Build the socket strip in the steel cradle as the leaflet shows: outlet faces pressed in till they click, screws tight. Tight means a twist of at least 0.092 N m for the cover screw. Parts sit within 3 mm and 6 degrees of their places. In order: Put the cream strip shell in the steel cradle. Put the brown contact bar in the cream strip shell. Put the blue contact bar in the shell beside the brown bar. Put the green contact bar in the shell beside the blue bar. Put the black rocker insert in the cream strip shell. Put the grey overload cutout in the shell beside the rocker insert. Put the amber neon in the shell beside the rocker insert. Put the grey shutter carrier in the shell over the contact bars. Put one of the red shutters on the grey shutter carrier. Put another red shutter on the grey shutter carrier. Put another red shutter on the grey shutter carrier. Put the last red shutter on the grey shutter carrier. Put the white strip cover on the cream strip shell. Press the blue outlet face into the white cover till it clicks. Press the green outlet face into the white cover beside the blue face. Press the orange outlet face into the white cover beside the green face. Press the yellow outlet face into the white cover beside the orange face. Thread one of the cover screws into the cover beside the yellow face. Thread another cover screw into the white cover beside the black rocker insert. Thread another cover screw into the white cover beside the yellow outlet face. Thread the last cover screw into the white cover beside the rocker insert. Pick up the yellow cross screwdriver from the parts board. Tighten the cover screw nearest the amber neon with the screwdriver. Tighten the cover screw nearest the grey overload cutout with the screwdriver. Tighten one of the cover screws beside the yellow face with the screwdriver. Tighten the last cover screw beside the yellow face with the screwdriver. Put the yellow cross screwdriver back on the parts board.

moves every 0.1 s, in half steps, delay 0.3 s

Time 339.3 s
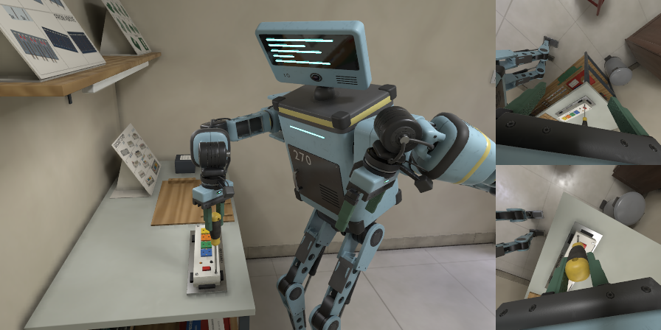C521 R481624458500600499425499434031e476578536 L563589411483597519426500433110e644563405

R499502502500544500500
R499502502500544500500
R500502500500544500500
R500502500502544501500
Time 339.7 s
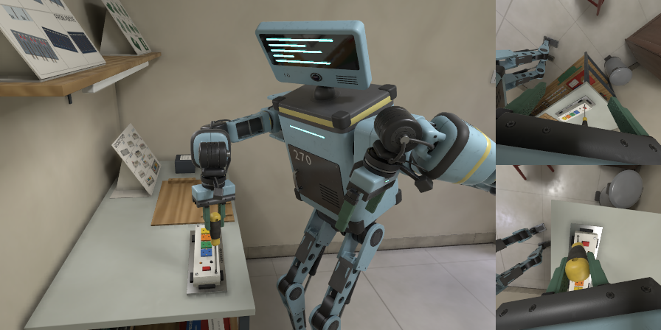C521 R482624458500600499407499463031e476579536 L563589411483597519426500433110e644563405

R500502500502542501500
R500502500500542500500
R500502500500544500500
R500502500500544500500
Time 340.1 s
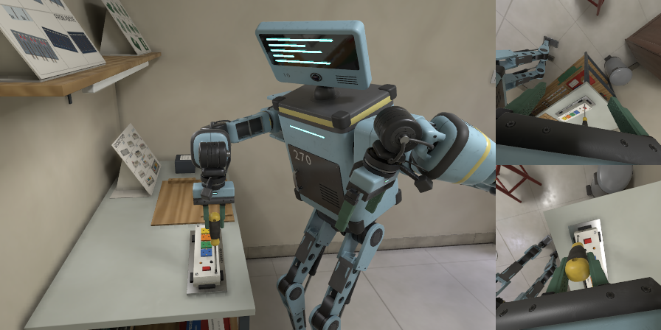C521 R482625458500600499400500496031e476580536 L563589411483597519426500433110e644563405

R500502500502544501500
R500502500502544501500
R500502500500544500500
R500502500500544500500
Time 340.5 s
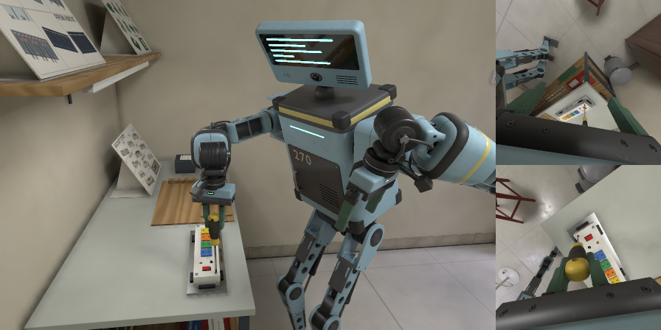C521 R482625458500600499404500529031e476580536 L563589411483597519426500433110e644563405

R500502500500544500500
R500502500502542501500
R500502500502542501500
R500502500500544500500
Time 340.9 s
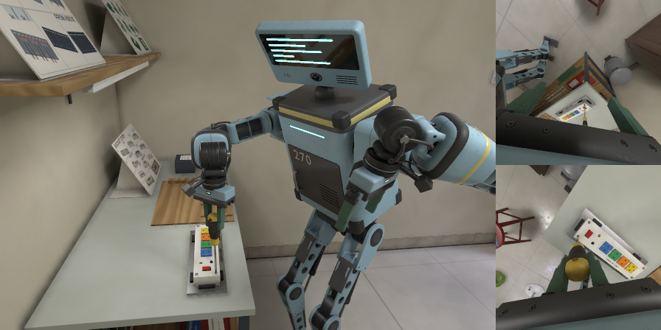C521 R482625458500600499420501560031e476581536 L563589411483597519426500433110e644563405

R500502500500542500500
R500500500500484500500
hold
hold
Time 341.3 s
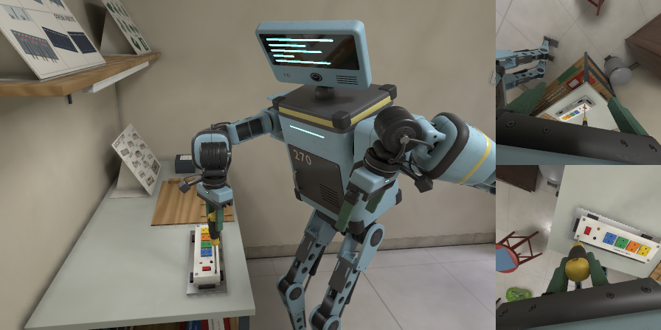C521 R482625458500600498443501582031e477582536 L563589411483597519426500433110e644563405

hold
hold
R500500500500520500500
R500502500500538500500
R500502500500526500500
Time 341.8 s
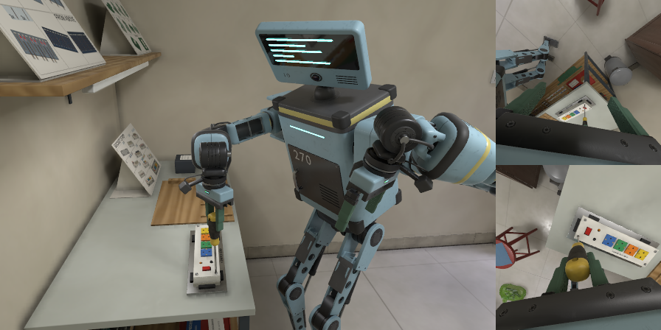C521 R482625458500600499432501573031e477581536 L563589411483597519426500433110e644563405

hold
hold
R498502499500494500500
R498498499500486500500
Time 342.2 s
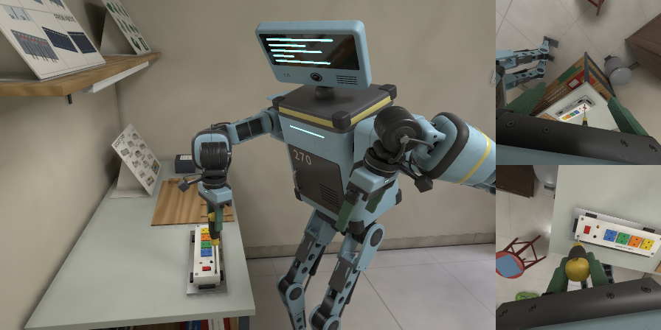C521 R482625458500600498445501583031e477582536 L563589411483597519426500433110e644563405

R500484500500488500500
R500466503500490500500
R498462519500468500500
R496470537500438500500e471472536
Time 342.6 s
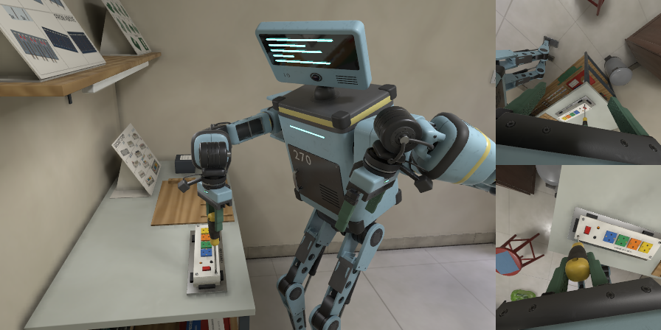C521 R482623458500600499439501580031e477581535 L563589411483597519426500433110e644563405

R493484553500416500500e463476550
R491496559500406500500
R492502561500402500500
R494502559500402500500
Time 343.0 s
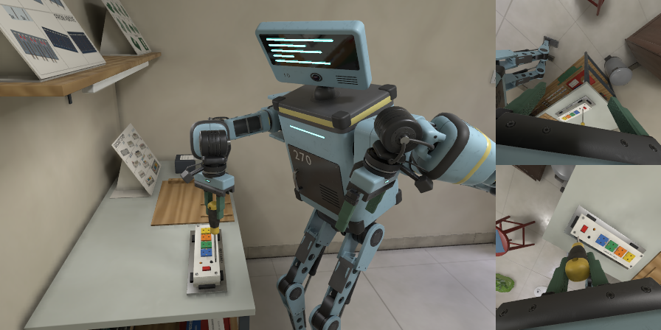C521 R481617465499600499412500547031e471576542 L563589411483597519426500433110e644563405

R494502559502402501500
R494502559502400501500
R494502559500400500500
R494502559501402498500
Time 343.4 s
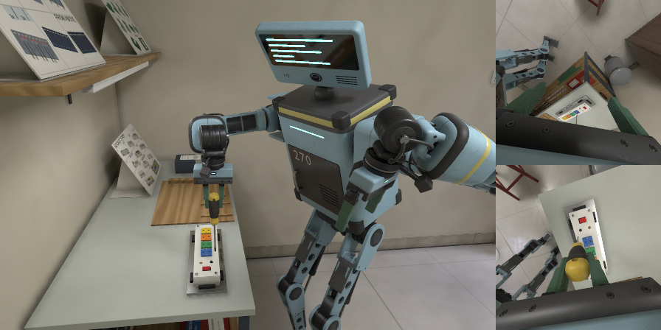C521 R480618479499600498403499474031e465576555 L563589411483597519426500433110e644563405

R494500559503402500500
R494500559502402501500
R492502561500402500500
R492502561500402500500
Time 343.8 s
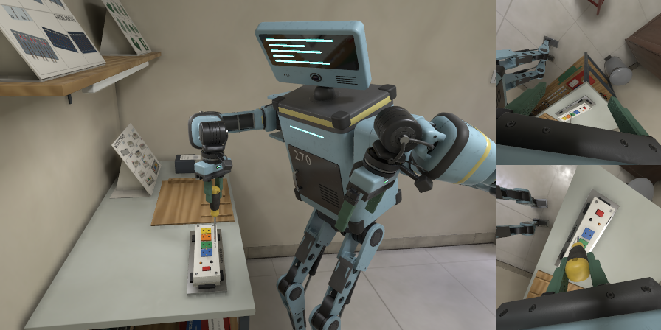C521 R478618492500600499448499415031e461577567 L563589411483597519426500433110e644563405

R494502559500400500500
R494502559502400501500
R494502559502402501500
R494500559503402500500
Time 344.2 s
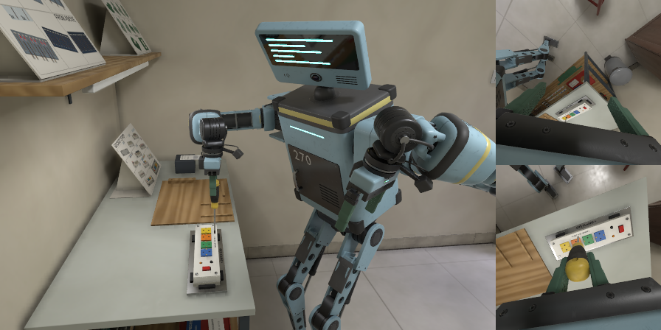C521 R476618505499600498521498402031e458577581 L563589411483597519426500433110e644563405

R495500555501408498500
R494502549500416500500
R496502537502436501500e504494539
R497500526502458501500e503492525
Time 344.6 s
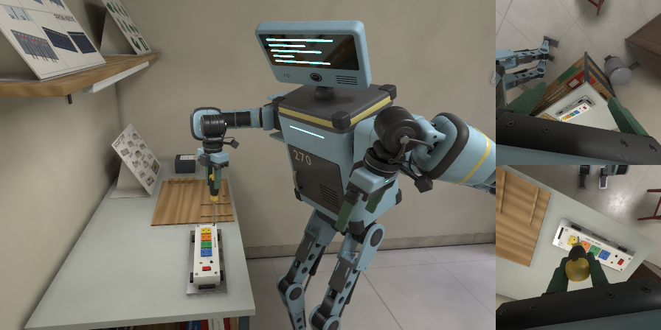C521 R475619518500600499582499442031e458578594 L563589411483597519426500433110e644563405

R498500512500478500500
hold
hold
hold
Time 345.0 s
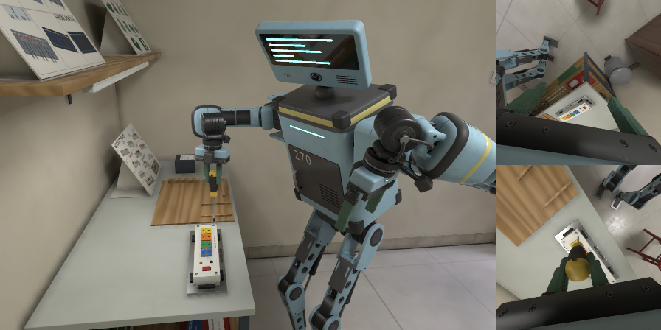C521 R474619524499600499597500474031e459577600 L563589411484597519426500433110e644563405

R499510507
R496522515
R496524512
R499518504500508500500
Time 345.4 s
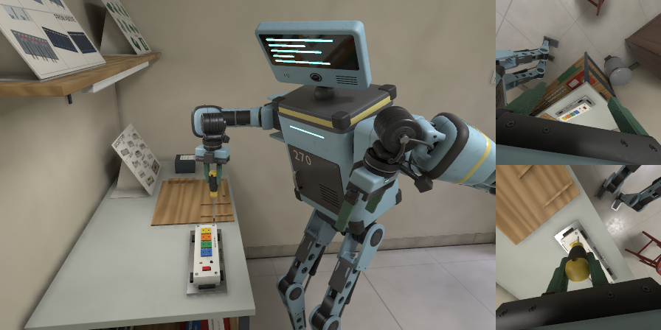C521 R474620525499600499597500474031e459578601 L563589411483597519426500433110e644563405

R500512500500544500500
R500506500500584500500
R499502502501600498500
R499502502501602498500
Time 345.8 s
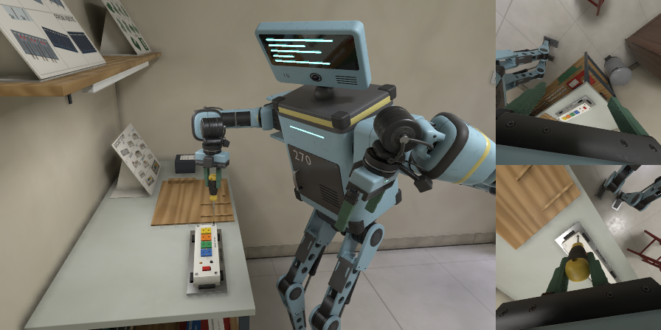C521 R474624526499600499592500460031e460580603 L563589411483597519426500433110e644563405

R500502503500604500500e500498503
R500502503500604500500
R500502503501604498500
R500502503501604498500
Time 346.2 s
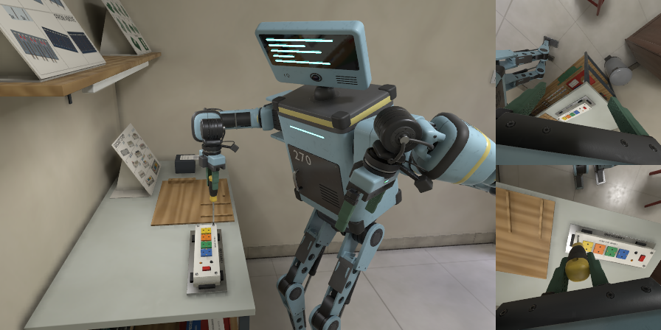C521 R473625527499600499537499407031e460581603 L563589411483597519426500433110e644563405

R500502503501604498500
R500502503501604498500
R502502504501604498500e500498503
R503502503500600500500
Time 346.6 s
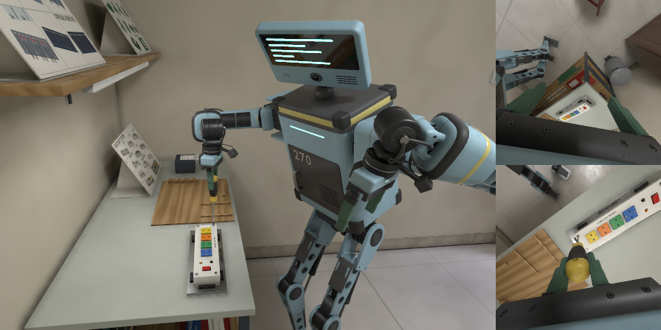C521 R473625527499600499459498409031e460582603 L563589411483597519426500433110e644563405

R503502503501578498500
R502500501501556498500
R502500501501546498500
R502500501501544498500
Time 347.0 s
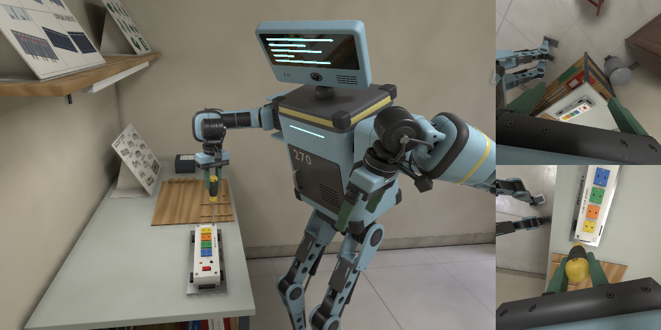C521 R474625527499600498409498458031e460582604 L563589411483597519426500433110e644563405

R502500501501544498500
R502500501501544498500
R502500501501544498500
R502500501501544498500
